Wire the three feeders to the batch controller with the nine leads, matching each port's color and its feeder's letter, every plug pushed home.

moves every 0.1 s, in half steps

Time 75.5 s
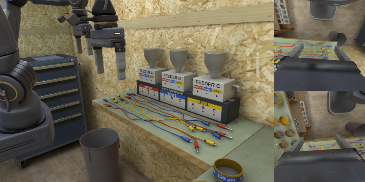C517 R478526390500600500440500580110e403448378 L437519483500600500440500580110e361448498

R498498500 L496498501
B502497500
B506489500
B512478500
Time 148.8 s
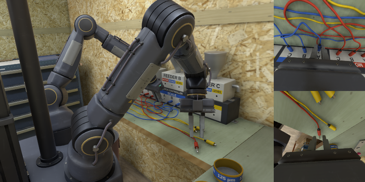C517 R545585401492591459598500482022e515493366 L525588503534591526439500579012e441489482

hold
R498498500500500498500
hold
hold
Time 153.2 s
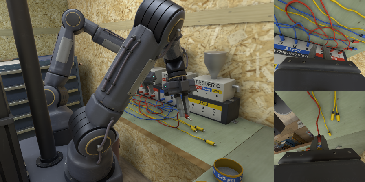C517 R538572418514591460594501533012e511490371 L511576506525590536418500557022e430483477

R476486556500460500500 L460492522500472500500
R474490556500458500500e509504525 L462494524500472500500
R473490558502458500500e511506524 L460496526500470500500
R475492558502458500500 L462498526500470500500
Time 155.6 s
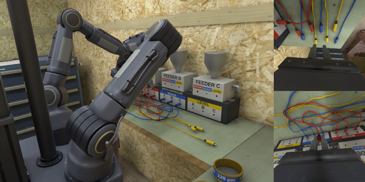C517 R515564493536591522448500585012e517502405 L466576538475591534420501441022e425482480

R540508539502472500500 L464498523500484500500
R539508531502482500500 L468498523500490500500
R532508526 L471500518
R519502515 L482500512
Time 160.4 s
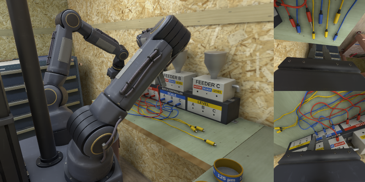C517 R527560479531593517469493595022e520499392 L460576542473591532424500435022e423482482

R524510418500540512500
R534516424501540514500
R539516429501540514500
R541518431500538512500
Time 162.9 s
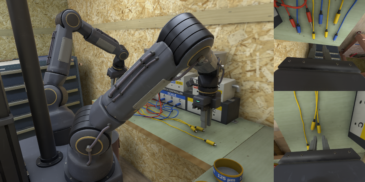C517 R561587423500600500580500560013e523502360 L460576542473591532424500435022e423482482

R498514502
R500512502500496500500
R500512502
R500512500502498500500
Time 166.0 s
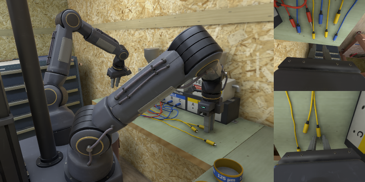C517 R565594427499600500572501569021e530508363 L460576542473591532424500435022e423482482

hold
hold
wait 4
R498496500
R498486500500502498500
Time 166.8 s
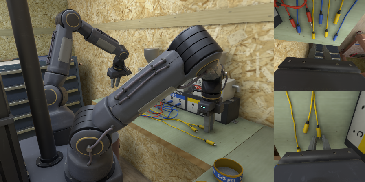C517 R565594427500600500572501569021e530508363 L460576542473591532424500435022e423482482

R496474499497504496500
R490470500491512494500
R484474501484518491500
R476484503479524488500
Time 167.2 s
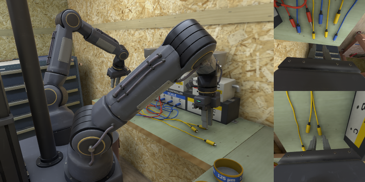C517 R563589428504600492579502562021e527504366 L460576542473591532424500435022e423482482

R472490502477528486500
R468494502475530485500e499494545
R468494502475530485500
R468494502475530487500
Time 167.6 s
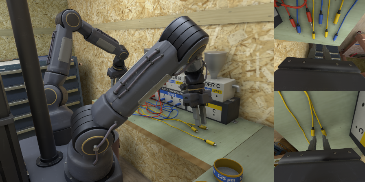C517 R557588428511596473590502544021e526502374 L460576542473591532424500435022e423482482

R468494502477528486500
R468494504482522489500
R470494504486516493500
R480496502
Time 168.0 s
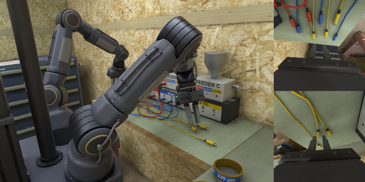C517 R551587429512591460595500530021e525502383 L460576542473591532424500435022e423482482

hold
R498498498500500500500
hold
R500500500
R500506498
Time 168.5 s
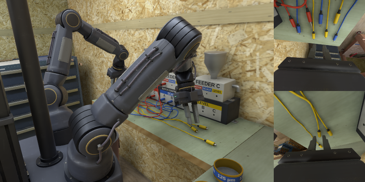C517 R551587429512591459596500530021e525502384 L460576542473591532424500435022e423482482

R501510496
R501514494500498500500
R501514496
R500514498500498500500
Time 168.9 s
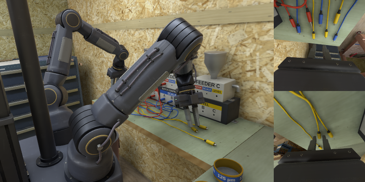C517 R551590428512591459595501530021e526503384 L460576542473591532424500435022e423482482

R498514500
R498516498
R498516498
R500510498
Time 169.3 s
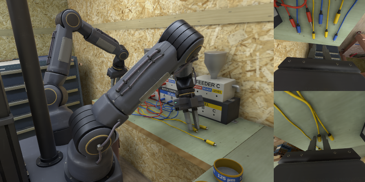C517 R551593428513591459595501531021e526504385 L460576542473591532424500435022e423482482

hold
hold
R500500500500498498479
hold
hold
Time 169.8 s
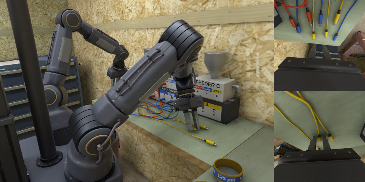C517 R551593428514590459595500532021e526504385 L460576542473591532424500435022e423482482

hold
R498500498
hold
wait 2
R498484498 L503498495
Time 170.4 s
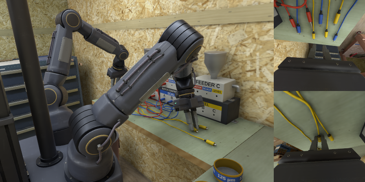C517 R551593429514590459595500532012e526504385 L460576542473591532424500435022e423482482

R498470500500498502500 L506498491
R499458506502486500500e491490487 L510498488
R498460511500474500500 L508500488
R498460513500464500500 L508500488
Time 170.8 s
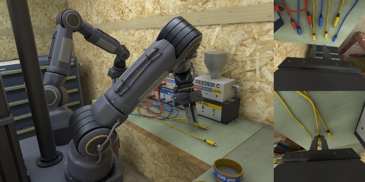C517 R551587430517591461592500540012e525502383 L461576541473591532424500435022e424482481

R497462517500460500500 L508500488
R497464517500460500500 L510500488
R496462519500458500500 L510500488
R496462521500458500500 L510498488
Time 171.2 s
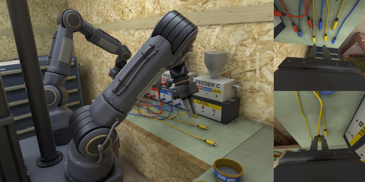C517 R551579433527591467576500564012e521498381 L464576538473591532424500435022e425482481

R496466521500458500500 L508498488
R495466525500458500500 L508500488
R493470528500458500500e494494489 L508502488
R490472533502458500500e498496492 L508502488
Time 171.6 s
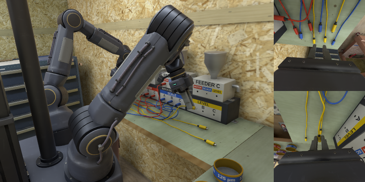C517 R550572439535591477554501584012e518495378 L466577536473591532424500435022e426482480

R491480534500460500500e499498496 L508502488
R489488537500460500500e500500502 L508502488500498500500
R489494539500458500500e503504504 L508504490
R490502541502458500500e507506503 L510502490
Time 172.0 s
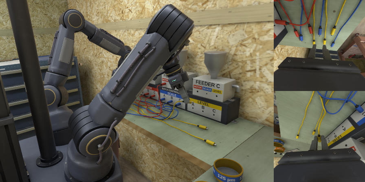C517 R548570446540591488527501596012e518495378 L468577534472591532424500434022e428482479

R490510541502458500500e509510504 L508504488
R493516538500458500500e513512506 L508504488
R495520536500458500500 L506506489
R500524531500460500500 L506506491
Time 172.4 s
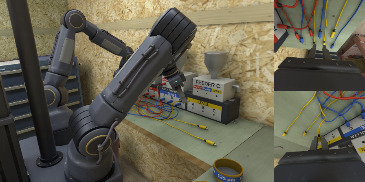C517 R547573454542591501498501600012e521497379 L469578532472591532424500434022e429483479

R503528526500458500500 L506508491
R509530523502458500500 L506510491
R510532518502458500500 L505510493
R511532516500460500500 L503510495
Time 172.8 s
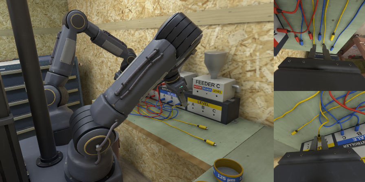C517 R548579459540591513468500595012e524500378 L471580530472591532424500434022e431483478

R511532516500460500500e528530488 L503512495500498500500
R513532516500460500500 L501514496
R516530517500464500500 L500512498
R518522519500476500500 L498512498
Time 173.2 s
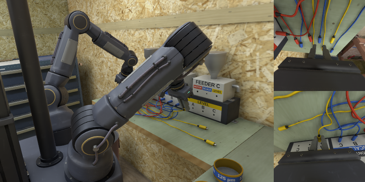C517 R551586463535591523443501582012e529506376 L472583530472591532425500434022e433484478

R520512518502488500500 L498514500
R514504509
R507500503500500500500
L498498498
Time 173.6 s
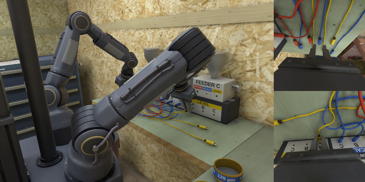C517 R555588466533591526439500579012e531509377 L472585530472591532425500434022e434485479

hold
hold
hold
hold
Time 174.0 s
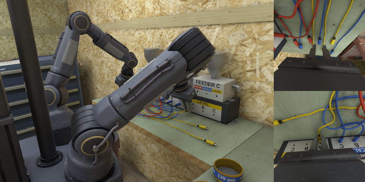C517 R555588466533591525439500579012e531509377 L472585530472591532425500434022e434485479

hold
R500498502 L500504500500500500504
R503498505502498498500 L500510502
R507498507 L500512502
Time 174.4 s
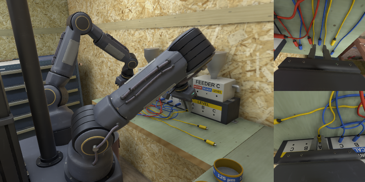C517 R555588466534591526438500579012e531509377 L472587530472591532425500434026e435485479

R507498507 L500510502
R507498507 L500510500
R510498508 L500512500
R514496511502500498500 L500512500
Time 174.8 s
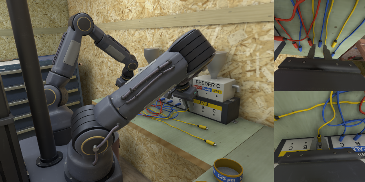C517 R557588468534591526438500579012e532510378 L472589530472591532425500434026e437486479

R520496517504500497500 L500514500
R515496513 L500514500
R510496508 L498516500500500500494
R507498505
